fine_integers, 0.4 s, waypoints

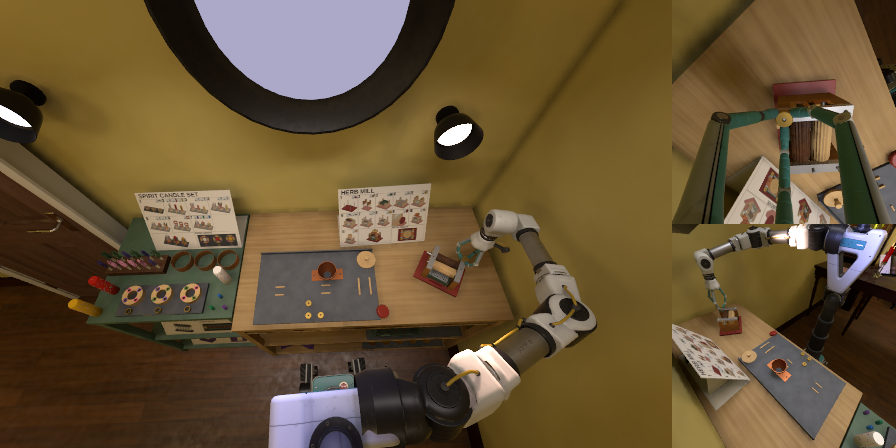R 500 -608 129, 0 0 -100, -36 93 0, 20, tips 0 -16 199, 14 8 199, -14 9 199. Base. Camera 44 -21 1186, 54 -4 -84, -8 -100 -1
49951,-60841,12926,-5831,30861,50,1959,0,-1559,19856,1430,808,19879,-1388,904,19917,0,0,0

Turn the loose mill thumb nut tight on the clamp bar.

50023,-60783,12965,-2255,31297,61,3214,0,1330,18671,-2494,-869,17887,2091,-1810,17910,-7,5,0
